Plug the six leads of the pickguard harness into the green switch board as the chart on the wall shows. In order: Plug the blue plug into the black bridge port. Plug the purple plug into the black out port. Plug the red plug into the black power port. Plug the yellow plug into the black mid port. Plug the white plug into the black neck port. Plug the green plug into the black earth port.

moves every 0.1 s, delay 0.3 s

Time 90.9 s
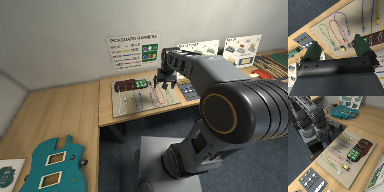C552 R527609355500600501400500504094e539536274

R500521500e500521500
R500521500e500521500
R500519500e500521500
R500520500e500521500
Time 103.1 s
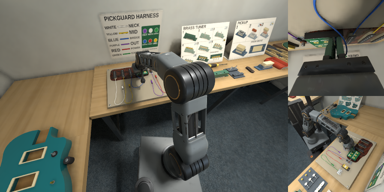C552 R486616397479586546409500459008e526547300

R500500500497500499509
hold
hold
R501498499
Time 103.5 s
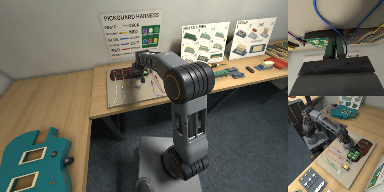C552 R486616397480587545409500459008e526547299

R502489497501500501500
R504479495504500501517
R510470490507497497500
R515467486510494491500
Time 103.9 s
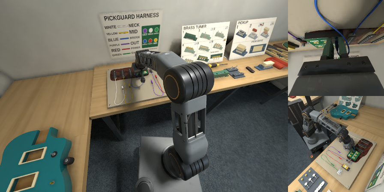C552 R486616397480588544409500459017e526547300

R517474485513487480500
R516485488515480471500
R514492491515477466500
R514494492515476465500
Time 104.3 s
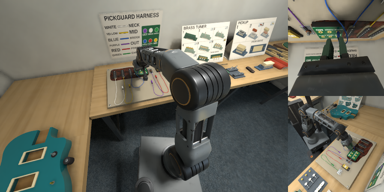C552 R490605393483584551411509455023e529543291

R512496493514475465500
R511498494513475465500
R510499494511475465500
R510499494511474465500
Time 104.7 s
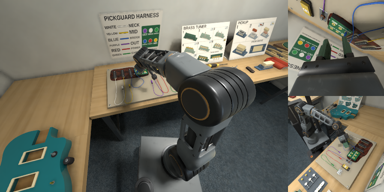C552 R496599388501574567443556439034e531539282

R509500494510474465500
R508501494509474465500
R508502495508474465500
R509503494508474464500
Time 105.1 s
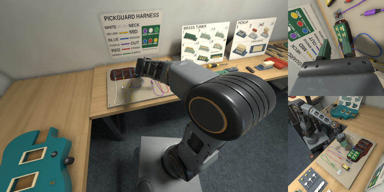C552 R501599386508558581503581441034e534538276

R508504494507473464500
R508506493506473464500
R508509493505474464500
R508511493503475465500
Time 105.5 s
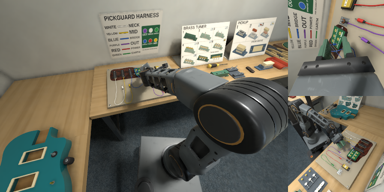C552 R504600383502545589563569464034e536537272

R508514494502478469500
R509517495500482474500
R507520496498489483500
R505519498496496492500
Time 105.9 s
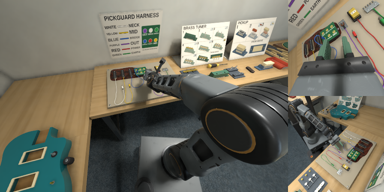C552 R508603380489540591596526500034e538537269

R502514500
R501509501498500500500
R500504501
R500501501
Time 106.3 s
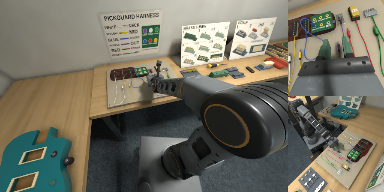C552 R511611379485546588599500517034e538537271

hold
hold
hold
R500503500500501500480
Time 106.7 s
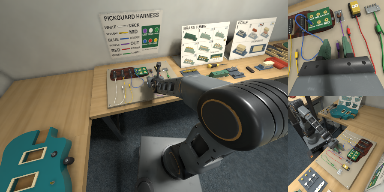C552 R511614379485547587599500517034e538537272

R501505499
R501507499
R501508500
R500509500
R500508500
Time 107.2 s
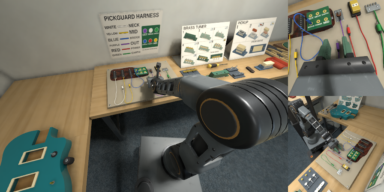C552 R511615379486547587599500516034e537537273

R500507499
R500505500
hold
R500500500500500500486
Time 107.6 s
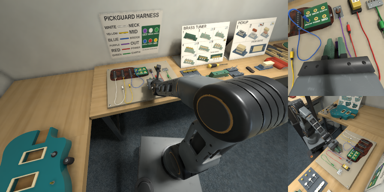C552 R511618379486547587599500516014e537538275

hold
hold
hold
hold
hold
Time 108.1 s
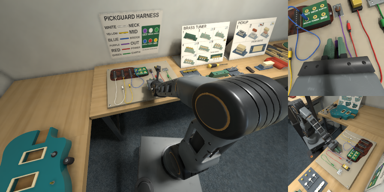C552 R511619379486547587599500516014e536538276

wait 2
R500494501501500500500
R499487503503500501500
R495477508506502504500
R491471513507506509500
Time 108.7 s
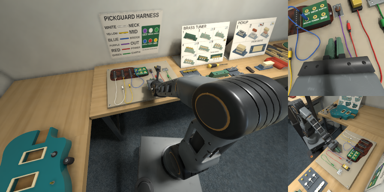C552 R511619379486547587599500516008e536538276

R489472517506516517500
R489477518504525523500
R490485517501529526500
R492490515498531527500
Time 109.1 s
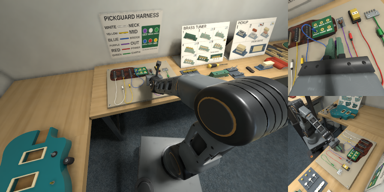C552 R508609383488539591599509510008e537537274

R493493514494532528500
R492496513491532529500
R491498511488531530500
R490500510486530531500
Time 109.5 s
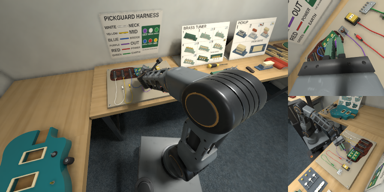C552 R504603390513539591584545469008e532539279

R488501509484528533500
R487502509483525535500
R487503510482521536500
R486503510481518537500
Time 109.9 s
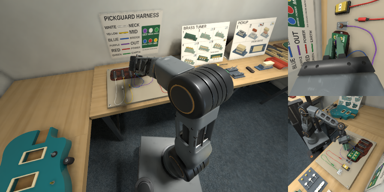C552 R501602395527564572535563431008e527542288

R484503511480516539500
R482502512480513540500
R482504513482509538500
R483506514485506533500
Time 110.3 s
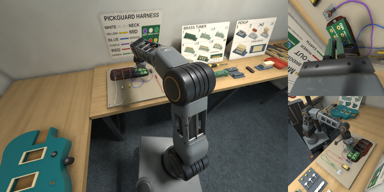C552 R495603399504589545481545413008e525546297

R486509514490503523500
R490513513495501511500
R495514509497501503500
R498510504
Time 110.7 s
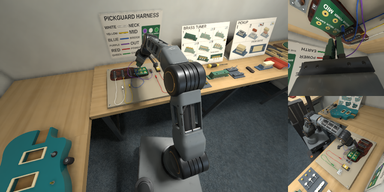C552 R487605404462589524457506410008e528553309

R500505501
R500502500
hold
R500501500
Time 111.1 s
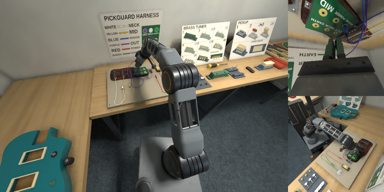C552 R485609407457588521457500410008e527558315

hold
hold
hold
R501503500
R501506500
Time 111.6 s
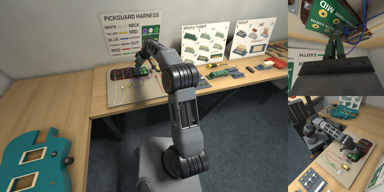C552 R485610407457588521456500410008e527558315

R501507500
R500507499
R500506500
R500506500
R500506500
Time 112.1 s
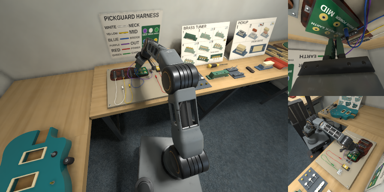C552 R485612407457588521456500410008e527558315

R500506500
hold
hold
R500506500
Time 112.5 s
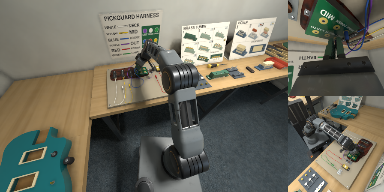C552 R485614407457588521457501410008e527558316

R500510500
R500514500
R500516500
R500515500
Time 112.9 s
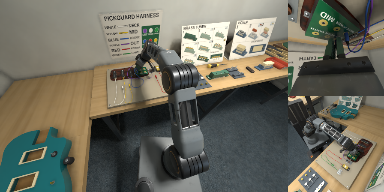C552 R485614407457587522456501410008e527559316

R500514500
hold
hold
R500507500
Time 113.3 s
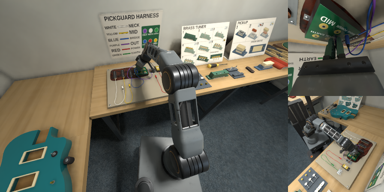C552 R485616408456587523456501410008e527558316

R500502500497500498510
R500500500498500498509
hold
hold
hold
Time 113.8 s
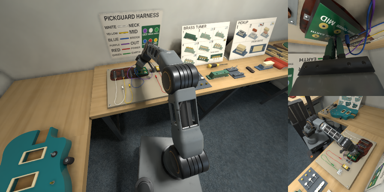C552 R485616407456587521456500410008e527559316

hold
R500498500
R502488499502500501500
R505476498504500501517
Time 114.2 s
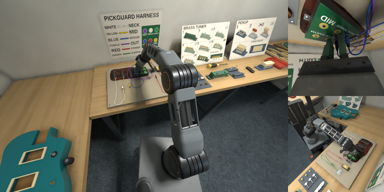C552 R485616407457588521456500410017e527559316

R509461497506501502500
R512452495508502501500
R518448492513500498500
R523449490519496494500
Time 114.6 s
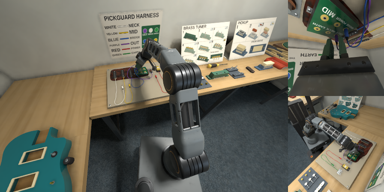C552 R487609407456587524456503410017e528557314

R525460489525489486500
R524472490530483477500
R521484492531479471500
R519491493529478469500
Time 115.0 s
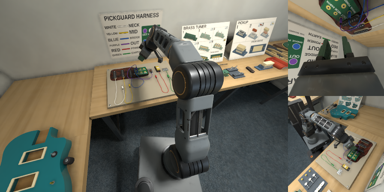C552 R495588403459581542460526412034e532547302

R517496493527478468500
R516498493526477466500
R515502494524477465500
R514505494523478464500
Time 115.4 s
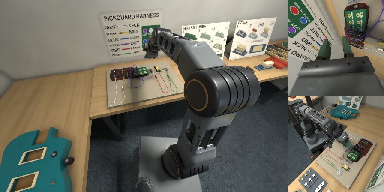C552 R504581400475570566506570428034e535540286

R514508494521478463500
R513510494520478463500
R513514494519478463500
R513519494518478463500
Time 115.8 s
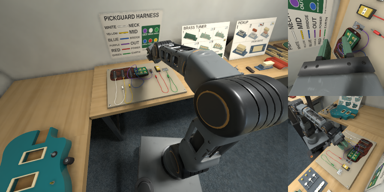C552 R510582397483554582563570467034e537538276

R514529493515478463500
R513538494511480466500
R510543496504487477500
R508543498497494489500
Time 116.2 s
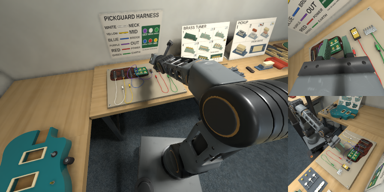C552 R515589395480540590596528508034e539537273

R505537499494499496500
R502527500495500499500
R500517500496500500500
R500510501
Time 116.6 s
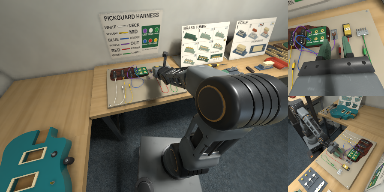C552 R519607393478543587597499525034e539538278

hold
R500501500
R500500500
hold
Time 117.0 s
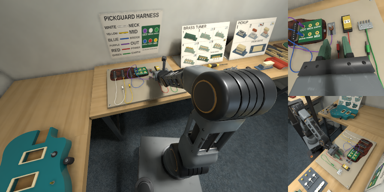C552 R519614393478547585597500525034e538539283

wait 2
R501503499499501500480
R502505498499503500500
R501507498500503500500
R501508499500502500500
R501509500
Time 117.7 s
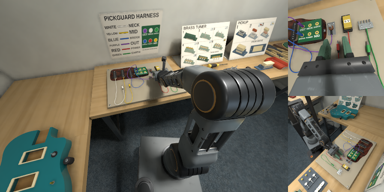C552 R519614393478548585597500525034e538539284

R501508500
R500507500
R500505500
hold
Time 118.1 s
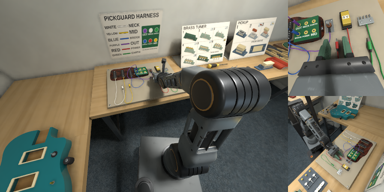C552 R520617393481548586598500521034e538540285

hold
R500501499500500500486
hold
hold
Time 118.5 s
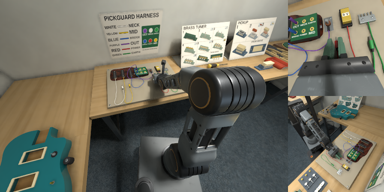C552 R520619393481548586598500521014e537540286

hold
hold
hold
R499494500501500500500
R498487501503500501500
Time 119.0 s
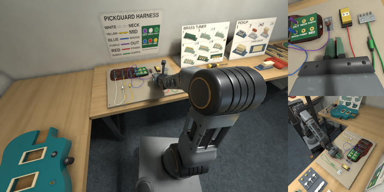C552 R520619393481548586598500521008e537540286

R494476502503502505500
R490472503501505512500
R487474503495511523500
R486481503489517532500
R487487503486521536500
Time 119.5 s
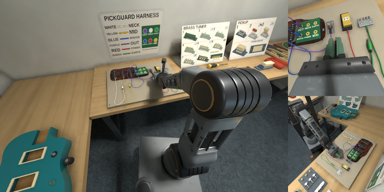C552 R519614393481545587598503520008e538539284

R488491502484522536500
R489493502484523536500
R489494502484524535500
R490496502483525534500
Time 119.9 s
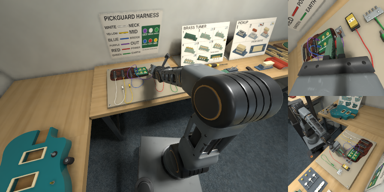C552 R513605394481548586590544495008e537539280

R490497502483526533500
R489497502483528532500
R489498501483528532500
R490499501482529531500
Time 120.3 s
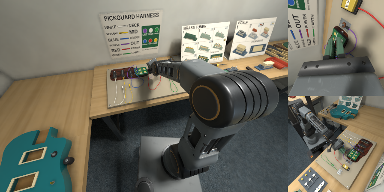C552 R509603395481559579549575456008e536539281

R490499502482530530500
R489500502482531528500
R488501502482532527500
R488502502481533526500
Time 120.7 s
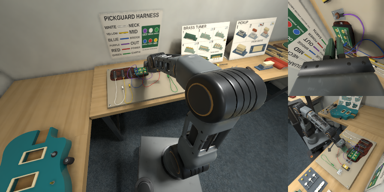C552 R505602395482569570489569428008e535540284

R488504502481532525500
R488506503483529521500
R488508503485525516500
R489512504489515509500
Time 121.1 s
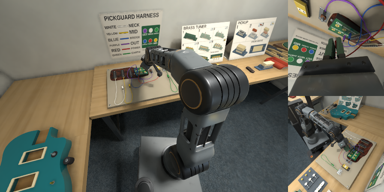C552 R500602396482580558433533433008e533542289

R491515505494506504500
R495512504
R498508502499500500500
hold
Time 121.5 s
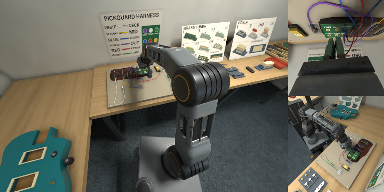C552 R495606397480587546410502457008e530545296

R500502500
hold
R500500500
hold
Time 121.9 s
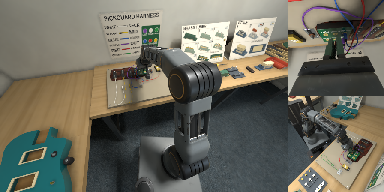C552 R493610399480588544409500458008e529546299

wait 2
R501502500
R501504500
R501506500
R500506500
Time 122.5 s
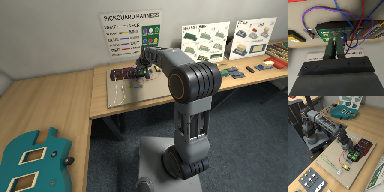C552 R493610399480588544409500458008e529546299

R500506500
R500505500
R500505500
R500505500
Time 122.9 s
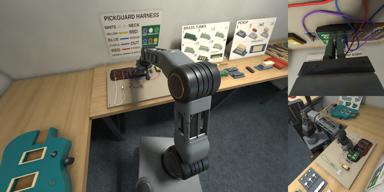C552 R493613399480588544409500458008e529547299

hold
hold
hold
hold
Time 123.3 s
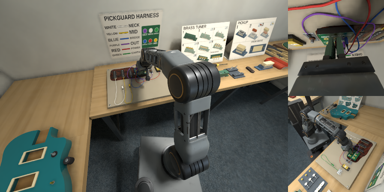C552 R493614399480587544409500458008e529547299

R500505500
R500509500
R500512500
R500514500
R500515500
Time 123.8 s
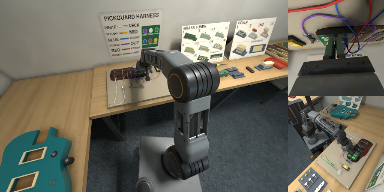C552 R493614399480587544409500458008e528547300

R500512500
hold
hold
R500506500
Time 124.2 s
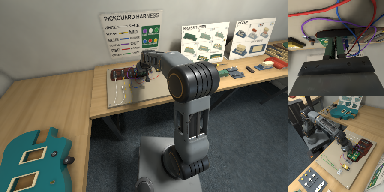C552 R493616399479586546409500458008e528547300

R500501500497500499510
R500500500497500499508
hold
hold
hold
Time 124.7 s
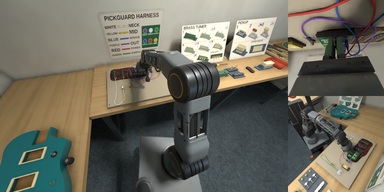C552 R493616399480587545409500458008e528547300

hold
R500498500
R500489498502500501500
R500478494504499501517
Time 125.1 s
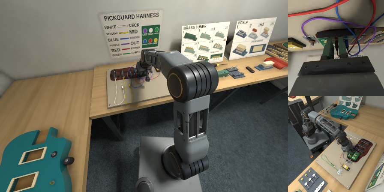C552 R493616399480588543409500458016e528547300

R496470486507495497500
R492468480509490492500
R490475478511482483500
R491485481513475474500
